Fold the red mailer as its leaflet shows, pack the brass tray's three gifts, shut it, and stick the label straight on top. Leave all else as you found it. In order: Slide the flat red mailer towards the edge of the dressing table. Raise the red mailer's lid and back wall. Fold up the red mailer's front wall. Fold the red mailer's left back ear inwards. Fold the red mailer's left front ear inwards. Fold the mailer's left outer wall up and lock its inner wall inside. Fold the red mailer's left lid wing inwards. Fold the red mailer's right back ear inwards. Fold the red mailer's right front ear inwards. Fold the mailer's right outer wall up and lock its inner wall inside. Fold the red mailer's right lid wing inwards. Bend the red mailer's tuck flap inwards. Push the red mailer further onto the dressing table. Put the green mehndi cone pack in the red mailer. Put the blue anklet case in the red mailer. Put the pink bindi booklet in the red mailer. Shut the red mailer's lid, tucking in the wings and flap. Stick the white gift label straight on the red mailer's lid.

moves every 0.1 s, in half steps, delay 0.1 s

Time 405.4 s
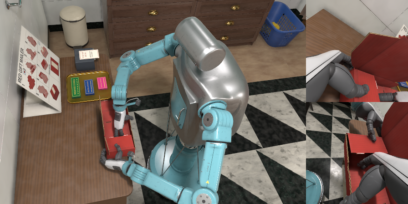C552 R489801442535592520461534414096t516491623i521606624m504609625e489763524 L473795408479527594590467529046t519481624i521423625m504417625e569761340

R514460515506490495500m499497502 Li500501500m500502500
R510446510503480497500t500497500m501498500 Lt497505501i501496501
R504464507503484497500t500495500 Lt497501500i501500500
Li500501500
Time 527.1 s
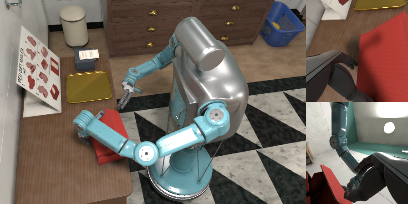C552 R481767449457536417522415452057t515511625i521583626m504583625e537787556 L455789413550585485575449459090t514506624i521401626m504401625e512743377

R512502457e475502482
Re493502493
R500500500 Lt501496501
hold
R500502497 Lt502496500
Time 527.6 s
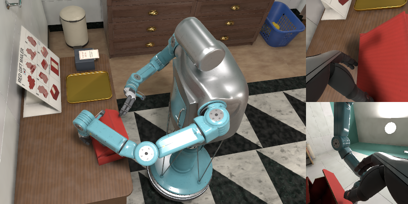C552 R484768442457536417522415452057t515511625i521583626m504583625e532787553 L455789413550585485575449459089t515506624i521401626m504401625e512743377

R505508485
R510514469501498499500
R513514461500496500500
R514514462500496500500 Lt502496501
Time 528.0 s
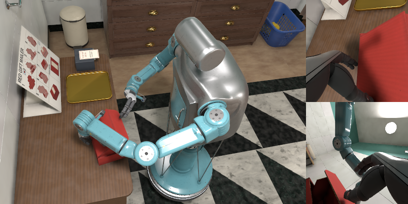C552 R485769438457536417522415452057t515511625i521583626m504583625e531788551 L455789413550585485575449459089t515505624i521401626m504401625e512743377

R510516469
R501518477 Lt502496501
R492522486t500499499 Lt502496501
R486522491 L500502500
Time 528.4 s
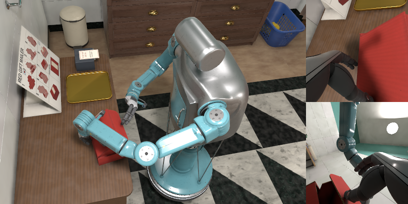C552 R487773431459536416523415452057t515511625i521583626m504583625e532791545 L455789413550585485575449459088t515505624i521401626m504401625e512743377

R483520494
R482520492t500498500
R479518492
R482516492 Lt501498501
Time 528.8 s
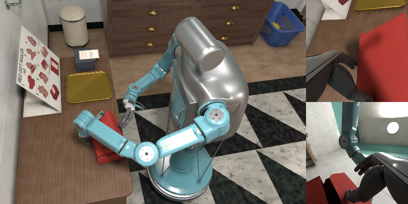C552 R484777430459536416523415452056t515512624i521583626m504583625e534793540 L455790413550585485575449459087t516503624i521401626m504401625e512743377

R487516495t499497501 L506502500501494504500
R497518500 L510504499505488509500t500499501
Rt498496500 L511506498507488510500t501500500
R500500500 L510506499507490510500
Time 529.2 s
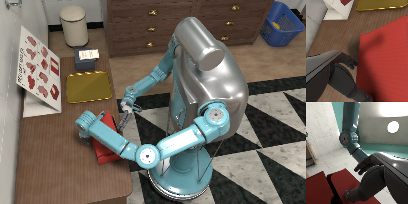C552 R481780429459536416522415452057t516511625i521583626m504583625e536794537 L456790413548587489579452461086t515502625i521401626m504401625e514745374

R503502500 L506506500505492512500t502500500
R507508505 L506510500507492513500t501498500i500501500m500501500
R515506510t498501500 L506510500507492513500t501499500m499500500
R522498515t498502500 L506510500507494513500t502499500
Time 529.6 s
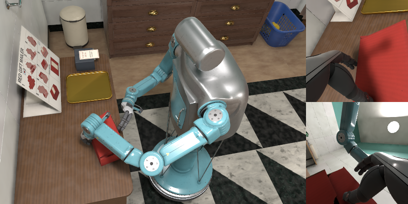C552 R482782429459537416522415452061t516507624i521583626m504583625e537794537 L457791413541591495584460464089t514505624i521402626m504402625e518748368

R517498512t498503500
Rt500502500 Li500499500
Lt503498501m501500500
Rt501501500 L503504500
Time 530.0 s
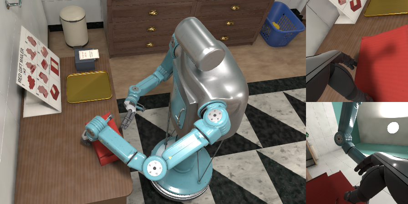C552 R485782432459536416522415452059t514509624i521583626m504583625e540794540 L457791413536593499587465466089t514506624i521402626m504402625e520750366

R500498500501498499500
R500490503513492496500e438472542 L503506500501496501500
R498482507526488495500e383440571 L504506499501494504500t503497500
R495478510533486494500e372422567 L504506499501494504500
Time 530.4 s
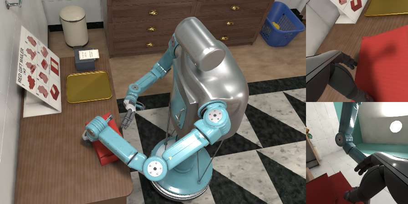C552 R486780432462542418523418447058t515510624i521583626m504583625e535792543 L458791413536593499588466467089t514505624i521401626m504402625e520750366

R497478511531486493500e401432540 L504506499501494504500
R495478510530486491500e433452513 L504504499501494504500
R493482507533488491500 L504506499501494504500
R485490498534490493500 L503504500503494503500t503498501
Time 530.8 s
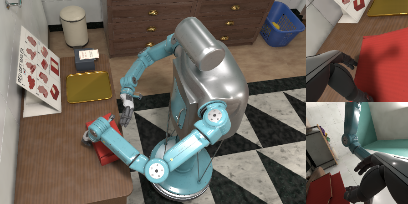C552 R485777434473562427526431432058t515510624i521583626m504583625e513779552 L458792413534594501590468470088t515504624i521401626m504402625e522751364

R475500488534492493500 L503506500503494503500
R472504482534492493500 L504504499501494504500
R471504481534492493500 L504504499501496504500e509500486
R471504481534492493500 L503506500503496506500
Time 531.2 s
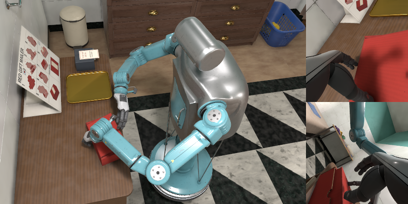C552 R480777432480580444528450418058t515510624i521583626m504583625e502772545 L459792412532595504592470473087t515504625i521401626m504402625e524752363

R474506483534494493500 L503506500503496506500
R483516488528494495500 L503506500503496506500
R492528491521496497500 L503506500501498507500t502499500
R495536494517496498500 L503506500501498507500
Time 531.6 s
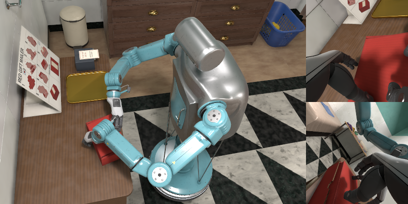C552 R476780430486592463530468410058t515510624i521583626m504583625e492765535 L459792412528596506593474475087t515504625i521401626m504402625e525752360

R497536494516496499500 L503508500503498506500t502500500
R499528496510498499500 L501508501504498507500
R500520500 L503506503503498509500
R501518501
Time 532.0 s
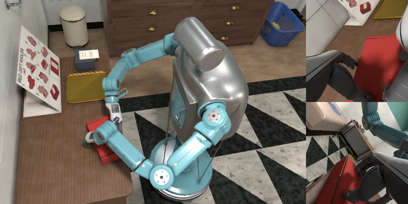C552 R475787429488595471532476408058t515510624i521583626m504583625e490764531 L459793412523597508595479475088t516504624i521401626m504402625e527754359

R501518501 L501502501
R500514500
Lt499501500
Lt498501500
hold
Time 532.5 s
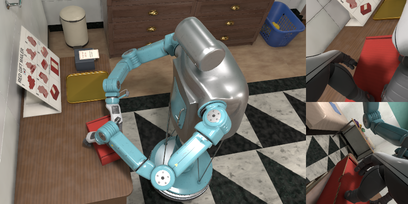C552 R475789430487595471531477408057t514511624i521583626m504583625e491765531 L459794413522597508595481476088t516505624i521401626m504402625e528754358

Rt502499501
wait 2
Rt502498500
L499502499
L497502497
R500508500
Rt502498500
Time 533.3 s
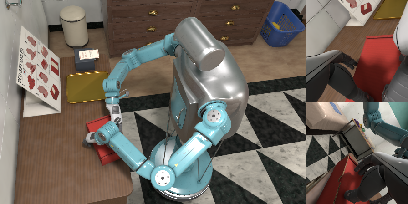C552 R475789430487595472531477408057t515511624i521583626m504583625e491765531 L459794412522597508595481476089t515505624i521401626m504402625e528754358

Rt502497500
hold
R504492502t501505500i500495500m500494500 L497484500t500494500i500504500m500505500
R507464505t501511500i500489500m500489500 L496456498t500489500i500510500m500511500
R502452526493506501500t500512500i500488500m500488500 L502448493503508503500t500489500i500510500m500512500
R492470565486516505500t500511500m500493500 L513466482504522504500t500489500i500510500m500512500
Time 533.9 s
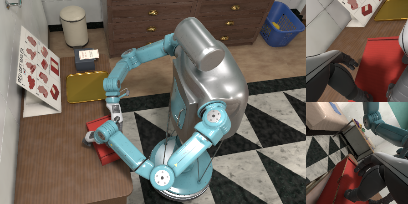C552 R476786430488595472531477408048t516515624i521578626m504577625e490764531 L459790412522597508595481476077t516499625i521407626m504407625e527753358

R482492593480524508500t500503500i500494500m500495500 L522486474507532505500t500489500i500510500m500512500
R478500600476528509500t500503500m500497500 L524492473507536505500t500490500i500510500m500512500
R479500598476528509500t500501500m500499500 L525492471507536505500t500490500i500511500m500505500
R479500598477528508500t500509498i500494498m500497499 L525490471507536505500t500497500i500505500m500505500
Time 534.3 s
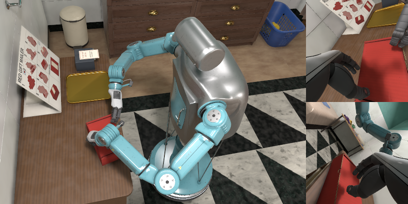C552 R472782447478590462518465408030t516524624i521568626m504569625e499766552 L462785407520598508589485456049t516486625i521420626m505423625e532751353

R477500598477528508500t500501500i500499500m500499500 L525490471507536505500t500497500i500505500
R477500598478526509500t499500500i500501500 L525490471508536506500t500500499i500503499m500501499
R478500597478526509500 L524490473508536506500t500492498i500507498m500503499
R479500595476526509500t500499500 L525490471507536505500t500499500i500501500m499500500
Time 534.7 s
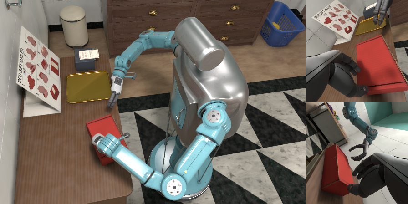C552 R467781468464580453502450413025t515527624i521566625m504567625e515761574 L468782401518598508574492433038t516481624i521427626m505427625e537750348

R483500587478526509500 L522492474504534504500t500495500i500503500m500502500
R482500571484522506500 L516494479504528504500t499502501i500497501m500499501
R484500559486518505500 L513494482504522502500
R485502557486516505500 L513494485504518502500m500499500
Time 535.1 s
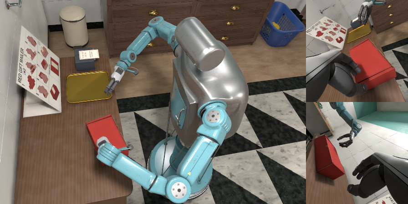C552 R463780485450570449491438422026t515526624i521567625m504567625e528752587 L472780396516598508556498417032t515477624i521430625m504428625e540750346

R487504575483520508500 L509496492501512501500
R489508594481526509500 L503500497
R495512606478530509500e620578441 L500500500
R499514608478528509500e602566430
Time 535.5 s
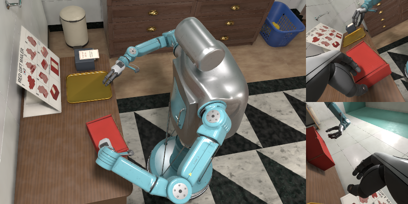C552 R460781501440561449483428433026t515526624i521567625m504567625e551769581 L474780394515598508548500412036t515479625i521428626m504428625e541750345

R502516605478528509500e582554427
R503516603478528509500e561544430
R500516603478528509500e541538435
R499514602477526508500e523534443
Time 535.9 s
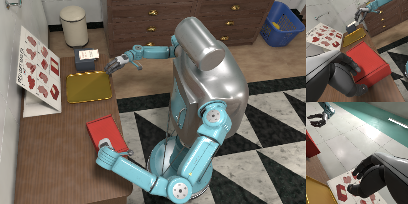C552 R459783525426549454476417450026t515526624i521567625m504567625e569780567 L474780394515598508548500412036t515479625i521428626m504428625e541749345

R499512602477526508500e510528449
R499514602478528509500e500526456
R499514602478528509500e486530450
R500514600478528509500e476530454
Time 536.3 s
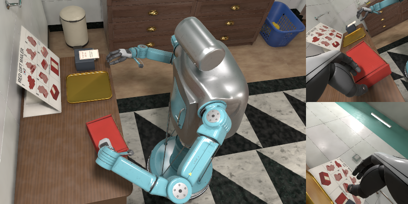C552 R459786547415537463473408470026t515526624i521567625m504567625e572786556 L474780394515598508548500412036t515479625i521428626m504428625e541749345

R499514599478526509500e466526458
R494516593477524508500
R461520555486518505500
R434522515494510503500
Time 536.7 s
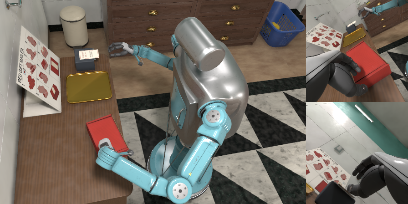C552 R459789569407526474476403491026t515526624i521567625m504567625e566792548 L474780394515598508548500412036t515479625i521428626m504428625e541749345

R449514495
R480504496
hold
hold
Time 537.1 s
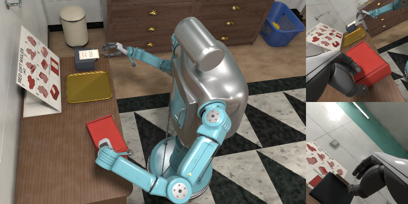C552 R449792571406524478477403494026t515526624i521567625m504567625e556793547 L474780394516598508548500412036t515479625i521428626m504428625e541750345

R478504491
R457506486
R457504488500502500500
R469502493
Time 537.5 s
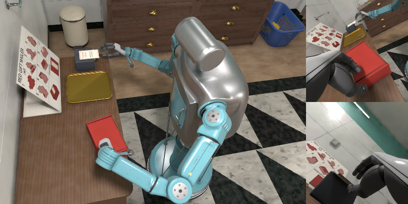C552 R445792569406524478477403494026t515526624i521567625m504567625e552794546 L474780394516598508548500412036t515479625i521428626m504428625e541750345

R485500495
hold
hold
hold
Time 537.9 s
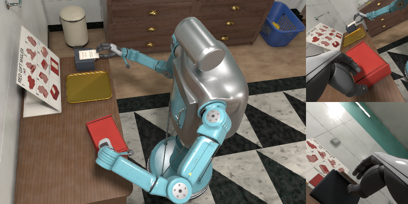C552 R441792568405524479476403494026t515526624i521567625m504567625e549794545 L474780394516598508548500412036t515479625i521428626m504428625e541750345

hold
hold
L503500500
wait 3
Rt500504500i500496500m500495500
hold
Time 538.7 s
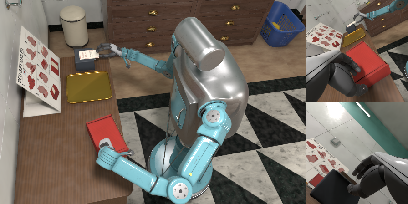C552 R441792568405524479476403494026t515526624i521567625m504567625e549794545 L475780394516598508548500412036t515479625i521428626m504428625e541750345

Ri500495500m500495500
Rt500503500i500495500m500495500
Rt500503500i500495500m500495500
Rt500503500i500495500m500495500
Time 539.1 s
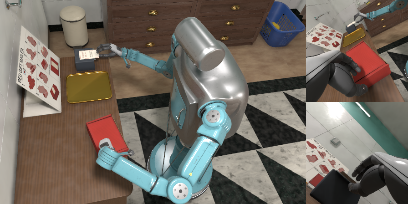C552 R441792568405524479476403494016t515530624i521561625m504561625e549794545 L475780394516598508548500412036t515479625i521428626m504428625e541750345

Rt500503500i500495500m500495500
Rt500503500i500495500m500495500
Rt500503501i500495500m500494500
Rt500504501i500495500
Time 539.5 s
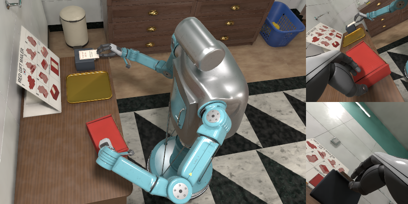C552 R441792568405524479476403494006t516534624i521555626m504555626e549794545 L475780394516598508548500412036t515479625i521428626m504428625e541750345

Rt500505500m500500499
Rt500507499i500499499
Rt500503499i500496499m500496499
Rt500509497i499491497m501494499
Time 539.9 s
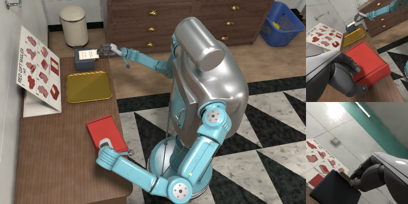C552 R441792568405524479477403494000t516539625i521553626m504554625e549794545 L475780394516598508548500412036t515479625i521428626m504428625e541750345

Rt501515494i498485494m501491497
Rt502518492i498484493m501491495
Rm500491495
Rt502514494i499486494
